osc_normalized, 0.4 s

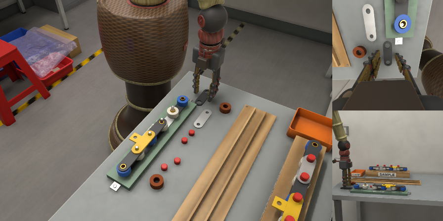R 369 -287 813, 0 0 -100, -98 18 0, 48. Base. Camera 531 -1027 1481, -27 64 -72, 93 37 -1

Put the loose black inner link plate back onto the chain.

[0.001, -0.003, -0.051, 0.002, 0.002, -0.013, 0.34, 0.000, 0.000, 0.000]
